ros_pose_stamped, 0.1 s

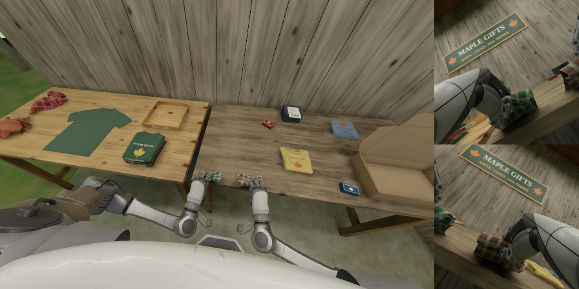R 432 -110 57, 81 13 -58, 58 -1 81, 2, tips 17 41 134, 25 59 136, 7 58 135, -12 56 132. L 434 105 58, 80 -14 -58, -59 1 -81, 5, tips 17 -42 133, 26 -66 136, 6 -60 134, -11 -57 132. Base. Head 9 52. Camera 128 11 731, 61 9 -78, 15 -99 0
right_pose: {position: {x: 0.4319, y: -0.1103, z: 0.0574}, orientation: {x: 0.608, y: 0.647, z: 0.366, w: 0.279}}
right_gripper: {position: 0.0019}
right_thumb: {thumb_x: 0.0169, thumb_y: 0.0406, thumb_z: 0.1341}
right_index: {index_x: 0.0253, index_y: 0.0590, index_z: 0.1355}
right_middle: {middle_x: 0.0065, middle_y: 0.0585, middle_z: 0.1348}
right_ring: {ring_x: -0.0116, ring_y: 0.0559, ring_z: 0.1324}
left_pose: {position: {x: 0.4335, y: 0.1047, z: 0.0577}, orientation: {x: -0.603, y: 0.654, z: -0.364, w: 0.277}}
left_gripper: {position: 0.0048}
left_thumb: {thumb_x: 0.0173, thumb_y: -0.0419, thumb_z: 0.1325}
left_index: {index_x: 0.0257, index_y: -0.0655, index_z: 0.1363}
left_middle: {middle_x: 0.0062, middle_y: -0.0603, middle_z: 0.1337}
left_ring: {ring_x: -0.0112, ring_y: -0.0570, ring_z: 0.1318}
base: {forward: 0.0000, left: 0.0000, turn_left: 0.000}
head: {pan: 0.150, tilt: 0.900}

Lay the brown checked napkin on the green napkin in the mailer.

right_pose: {position: {x: 0.4363, y: -0.1097, z: 0.0790}, orientation: {x: 0.617, y: 0.653, z: 0.352, w: 0.263}}
right_gripper: {position: 0.0000}
right_thumb: {thumb_x: 0.0189, thumb_y: 0.0597, thumb_z: 0.1270}
right_index: {index_x: 0.0229, index_y: 0.0491, index_z: 0.1315}
right_middle: {middle_x: 0.0066, middle_y: 0.0539, middle_z: 0.1327}
right_ring: {ring_x: -0.0114, ring_y: 0.0540, ring_z: 0.1315}
left_pose: {position: {x: 0.4379, y: 0.1052, z: 0.0803}, orientation: {x: -0.611, y: 0.659, z: -0.353, w: 0.261}}
left_gripper: {position: 0.0000}
left_thumb: {thumb_x: 0.0181, thumb_y: -0.0552, thumb_z: 0.1277}
left_index: {index_x: 0.0232, index_y: -0.0513, index_z: 0.1312}
left_middle: {middle_x: 0.0060, middle_y: -0.0583, middle_z: 0.1327}
left_ring: {ring_x: -0.0113, ring_y: -0.0567, ring_z: 0.1318}
base: {forward: -0.0001, left: 0.0000, turn_left: 0.000}
